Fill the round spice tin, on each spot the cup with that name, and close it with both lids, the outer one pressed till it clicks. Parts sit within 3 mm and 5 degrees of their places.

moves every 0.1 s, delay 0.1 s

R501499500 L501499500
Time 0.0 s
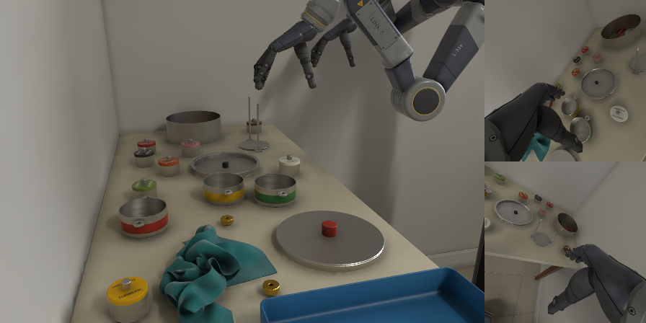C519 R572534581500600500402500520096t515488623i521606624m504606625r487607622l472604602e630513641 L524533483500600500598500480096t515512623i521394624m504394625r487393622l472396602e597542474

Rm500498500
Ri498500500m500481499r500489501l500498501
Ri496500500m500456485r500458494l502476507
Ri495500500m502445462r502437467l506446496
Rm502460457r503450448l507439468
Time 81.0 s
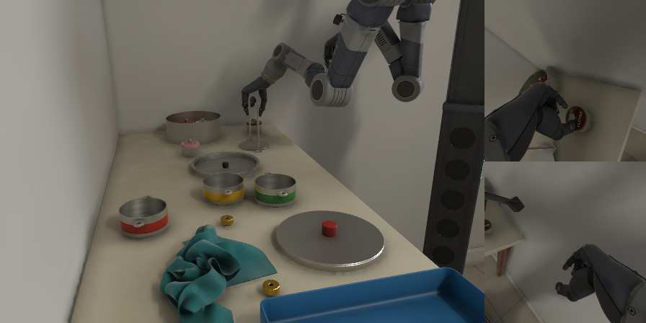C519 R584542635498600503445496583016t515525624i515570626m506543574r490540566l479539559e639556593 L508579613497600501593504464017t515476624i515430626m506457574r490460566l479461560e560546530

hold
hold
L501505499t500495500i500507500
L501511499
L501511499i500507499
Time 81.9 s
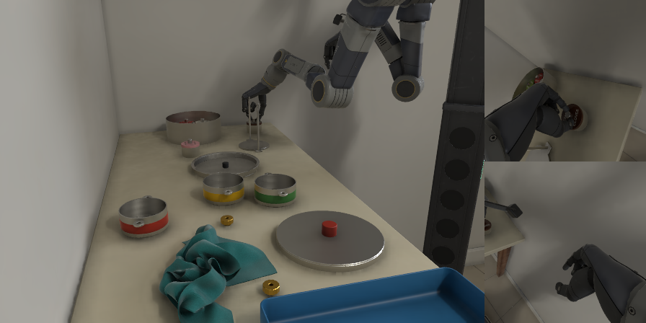C519 R584542635498600503445496583016t515525624i515570626m506543574r490540566l479539559e639556593 L508584613497600501593504464005t515469624i516441625m506457574r490460566l479461560e561547529

Lt500499500i500502500
Lt501496499i501506498m500500499r500500499l500500499
Lt501493498i501508497m500500497r500500497l501500497
hold
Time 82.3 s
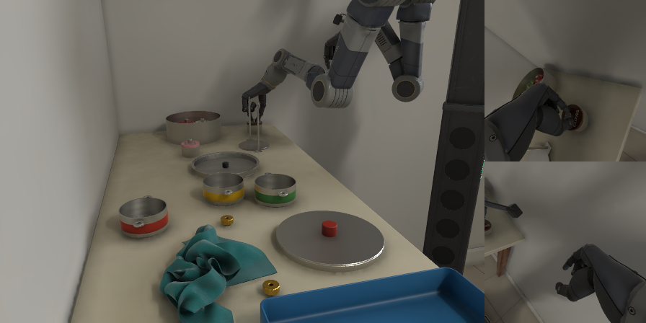C519 R584542635498600503445496583016t515525624i515570626m506543574r490540566l479539559e639556593 L508583613497600501593504464004t515468625i516443626m506457574r490460566l479461560e561547529

Lt500491498i501508498m500500497r500500497l501499497
L500497499m500500497r500500497l501500497
L500487499m500500497l500500498
L499475498500501500500t501492498m500500497r500500497l500500498
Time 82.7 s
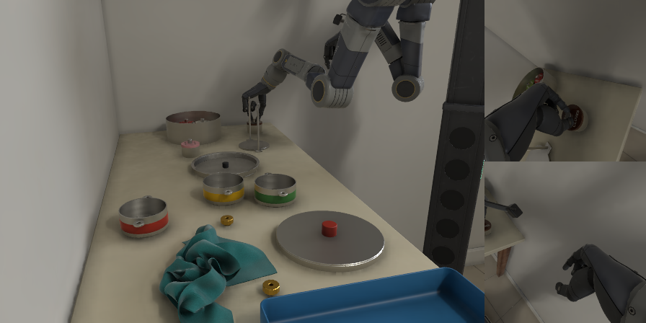C519 R584542635498600503445496583016t515525624i515570626m506543574r490540566l479539559e639556593 L508583613497600501593503464003t514468625i516444626m506456570r491460561l479461555e561547529

L492462496500507500500
L483455494500513500500t502492498m500500497r499499498l500499498
L471461489500516500500
L460472486500518500500
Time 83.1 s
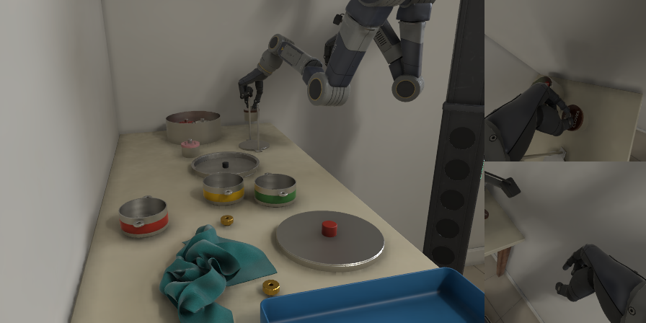C519 R584542635498600503445496583016t515525624i515570626m506543574r490540566l479539559e639556593 L503566612497600501588504452003t515468625i516444626m506456566r490459558l479460553e556545530

L453484484500519500500m500499498r500499499l500499499
L451491483501519500500
L452496483501517500500
L456498484500515500500
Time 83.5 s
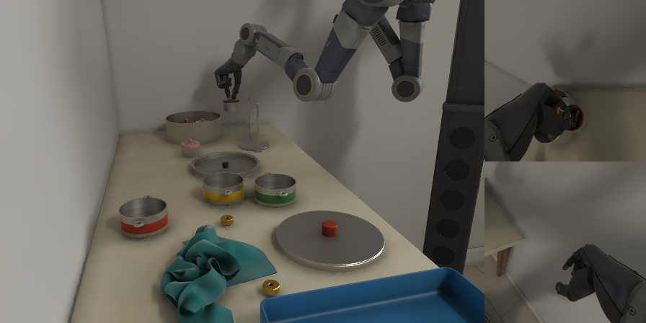C519 R583542635498600503445496583016t515525624i515570626m506543574r490540566l479539559e639556593 L482561605498600502572503430003t515468625i516444626m506455564r490458557l478459552e545540529

L468499488500510500500
L480499492
L492499496
hold
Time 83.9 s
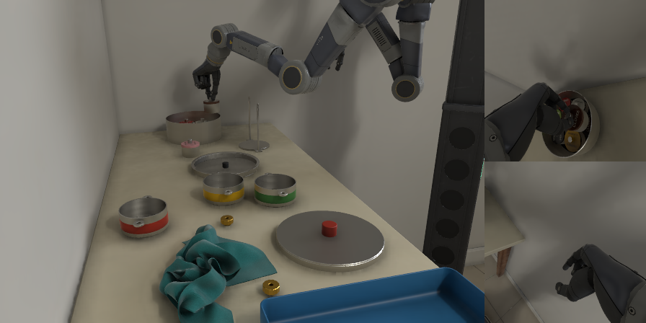C519 R583542634498600503445496583016t515525624i515570626m506543574r490540566l479539559e639556593 L469561601498600503563503422003t515468625i516444626m506455564r490458557l478459552e539536529

L501499499500500501500
hold
hold
hold
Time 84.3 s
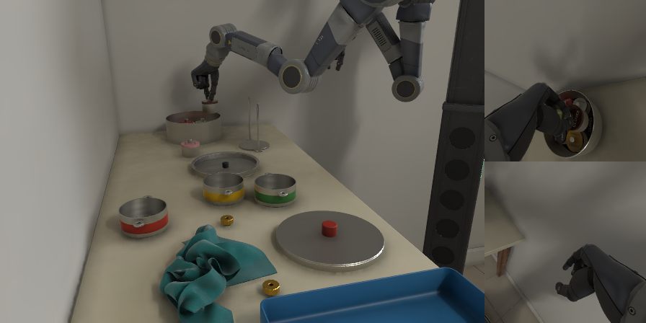C519 R584542634498600503445496583016t515525624i515570626m506543574r490540566l479539559e639556593 L469561601498600503563504422003t515468625i516444626m506455564r490458557l478459552e539536529

L501509499
L502519499
L502529498
L501534499
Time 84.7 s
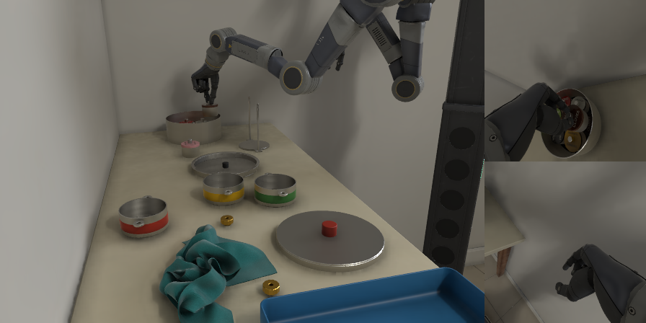C519 R584542635498600503445496583016t515525624i515570626m506543574r490540566l479539559e639556593 L469566601497600503563504422003t515468625i516444626m506455564r490458557l478459552e541538527

L501534499
L501528499
L500519500
L499511500
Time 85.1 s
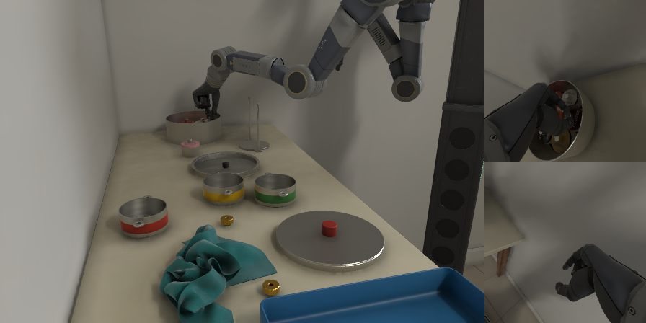C519 R584542635498600503445496583016t515525624i515570626m506543574r490540566l479539559e639556593 L469579601498600502563503422003t515468625i516444626m506455564r490458557l478459552e542539526

L500504500
L500501500
hold
hold
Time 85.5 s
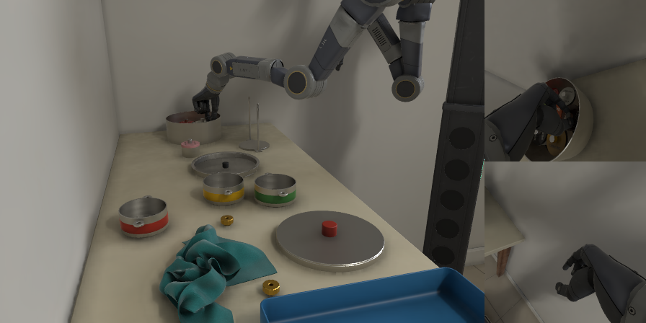C519 R584542634498600503445496583016t515525624i515570626m506543574r490540566l479539559e639556593 L469582601497600503563504422003t515468625i516444626m506455564r490458557l478459552e542539527

hold
L501499499500499500500t501496499i501504499
L501499499500498500500t500499500i500500501
L501499499500498500500t500502500i500499500
L501497499500498500500t500503500i500498499
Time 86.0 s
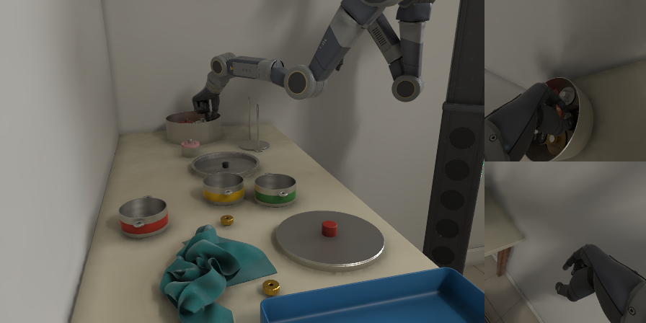C519 R584542635498600503445496583016t515525624i515570626m506543574r490540566l479539559e639556593 L469582601498600503564504424005t515469625i516442627m506455564r490458557l478459552e543540527

L501486499t500504500i499497499
L501474498t500507500i499489498m500500502r500500502l500500502
L503463489500497500500t500509500i499485499m500502504r500502503
L506458477500494500500t500505500i499489500m500501503r500501506l501502505
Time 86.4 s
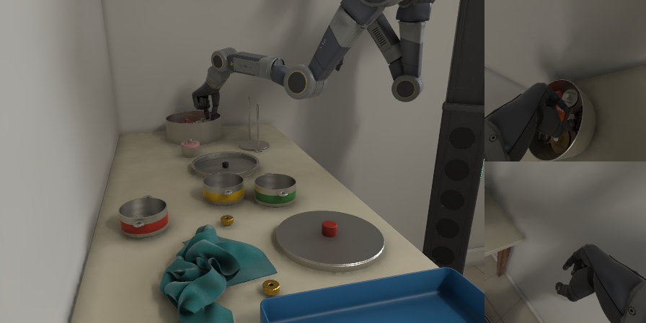C519 R584542635498600503445496583016t515525624i515570626m506543574r490540566l479539559e639556593 L469575600497600503566504425014t515475625i515436625m506455565r490459559l478459553e542540526

L509466463500492500500i500495500m500502505
L511478452500491500500r500500504l500500503
L512489446500490500500m500501504l500500502
L512495445500490499500r500500502l500500502
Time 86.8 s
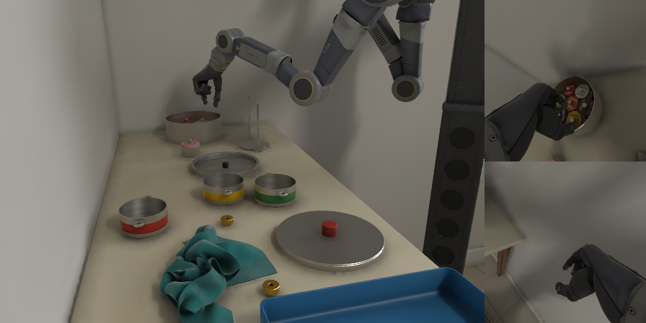C519 R584542634498600503445496583016t515525624i515570626m506543574r490540566l479539559e639556593 L472562584496600503575505434020t515478625i515428625m506458571r490460564l478460558e549546519

L513499445499490499500m500499502
L513500445499489499500
L513501444499489499500m500499502
L513501444499489500500
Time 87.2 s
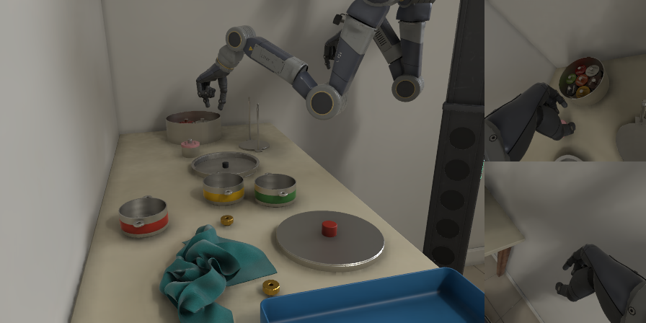C519 R584542634498600503445496583016t515525624i515570626m506543574r490540566l479539559e639556593 L477561560497600502584504446021t515478625i515428625m506457573r490460566l478461559e559552510

L513500445500489500500
L513500445500489499500
L513502446500489499500
L512508448499489500500
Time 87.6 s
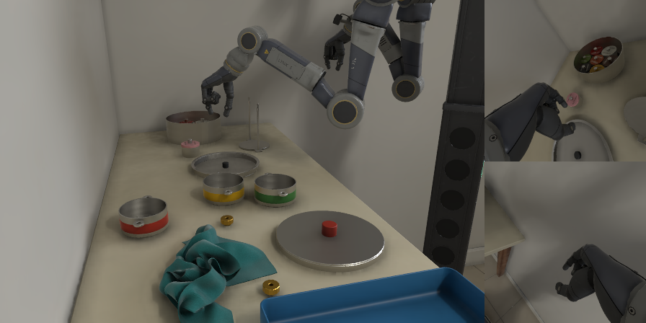C519 R584542634498600503445496583016t515525624i515570626m506543574r490540566l479539559e639556593 L482561536497600502592504461021t515478625i515428625m506457574r490460566l478461559e569555504

L510523459499490500500
L508539471500491500500
L505547484500492500500
L502547494499493500500
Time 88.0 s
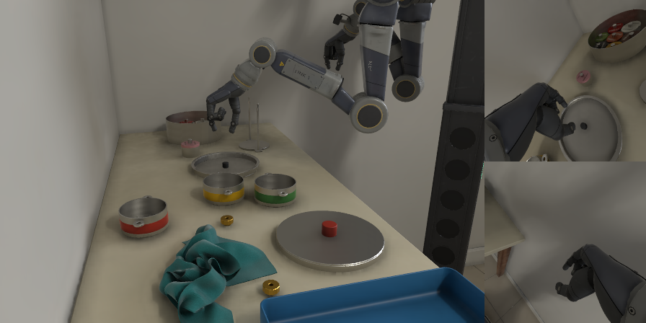C519 R584542634498600503445496583016t515525624i515570626m506543574r490540566l479539559e639556593 L485574520496600501597504475021t515478625i515428625m506457574r490460566l478461559e583556501

L501535499499495500500
L501521500
L501509500
L501503500
